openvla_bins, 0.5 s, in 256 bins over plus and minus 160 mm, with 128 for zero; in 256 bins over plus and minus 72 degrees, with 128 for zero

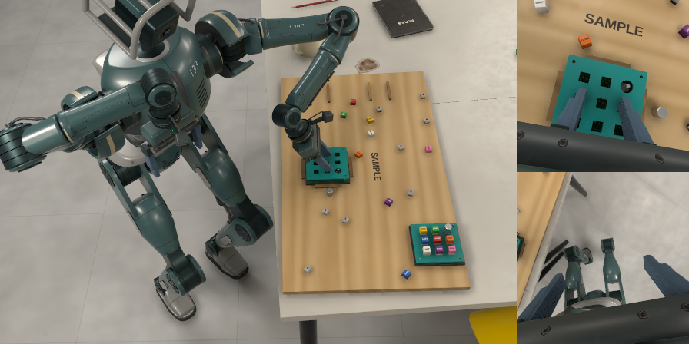R -183 -34 1471, 8 65 76, -75 54 -38, 110. L 195 -33 1856, 58 55 61, -3 76 -65, 46. Base. Camera 1450, -8 -65 -76

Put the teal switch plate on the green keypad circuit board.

128 128 128 128 128 128 255 128 133 133 128 128 128 84 128 128 128
